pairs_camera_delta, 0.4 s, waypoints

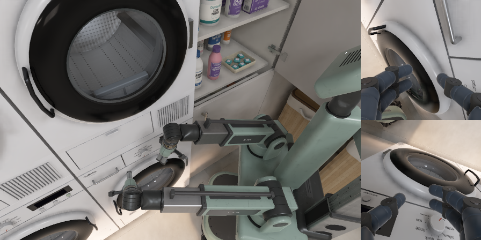R -65 164 1013, -14 48 87, -56 68 -47, 33, tips 0 -31 146, 12 19 147, -12 19 147. L -229 288 989, -26 6 96, -6 -100 5, 34, tips 0 31 146, 12 -20 147, -12 -20 147. Camera 959, -1 -64 -77

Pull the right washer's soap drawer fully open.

R: position x=-36 y=+10 z=-43 rotation rx=+3.3 ry=-0.7 rz=+10.2 grip=-16 thumb thumb_x=+0 thumb_y=+12 thumb_z=+0 index index_x=+0 index_y=-2 index_z=+0 middle middle_x=+0 middle_y=-2 middle_z=+0 | L: position x=-28 y=+6 z=-10 rotation rx=+14.8 ry=-6.0 rz=-3.4 grip=-15 thumb thumb_x=+0 thumb_y=-11 thumb_z=-1 index index_x=+0 index_y=+2 index_z=-1 middle middle_x=+0 middle_y=+2 middle_z=-1
